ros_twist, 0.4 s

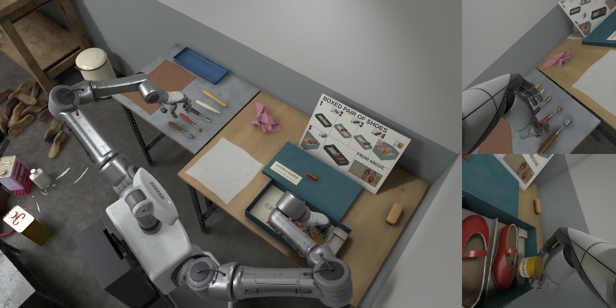R 543 -326 124, -21 -41 -89, 89 -46 0, 24, tips 14 22 134, 17 75 135, 7 49 67, -11 47 60. L 469 493 194, 1 0 -100, -100 0 -1, 45, tips 14 -20 134, 25 -81 135, 6 -81 135, -11 -82 131. Base. Camera 16 -533 1493, 31 45 -84, 78 -63 -4

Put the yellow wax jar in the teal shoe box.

right_twist: {linear: {x: -0.042, y: -0.133, z: -0.007}, angular: {x: 0.00, y: -0.01, z: -0.24}}
right_gripper: {position: 0.008}
right_thumb: {thumb_x: 0.000, thumb_y: 0.000, thumb_z: 0.000}
right_index: {index_x: 0.000, index_y: 0.000, index_z: 0.000}
right_middle: {middle_x: 0.000, middle_y: 0.000, middle_z: 0.000}
right_ring: {ring_x: 0.000, ring_y: 0.000, ring_z: 0.000}
left_twist: {linear: {x: 0.000, y: -0.002, z: 0.001}, angular: {x: 0.00, y: 0.00, z: 0.00}}
left_gripper: {position: 0.046}
left_thumb: {thumb_x: 0.000, thumb_y: 0.000, thumb_z: 0.000}
left_index: {index_x: 0.000, index_y: 0.000, index_z: 0.000}
left_middle: {middle_x: 0.000, middle_y: 0.000, middle_z: 0.000}
left_ring: {ring_x: 0.000, ring_y: 0.000, ring_z: 0.000}
cmd_vel: {linear: {x: 0.000, y: 0.000}, angular: {z: 0.000}}
